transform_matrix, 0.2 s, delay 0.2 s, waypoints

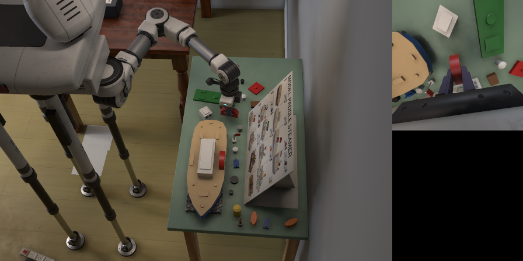R 648 126 64, 0 0 -100, 20 98 0, 19. Base. Camera 736 -1012 1528, -12 57 -81, 99 10 -7
matrix: -0.980 0.198 0.003 0.648 0.198 0.980 0.002 0.126 -0.002 0.002 -1.000 0.064; gripper: 0.019
base: 0.000 0.000 0.000

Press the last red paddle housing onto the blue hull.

matrix: -0.883 0.469 0.002 0.621 0.469 0.883 -0.002 0.075 -0.002 -0.001 -1.000 0.126; gripper: 0.009
base: 0.000 0.000 0.001
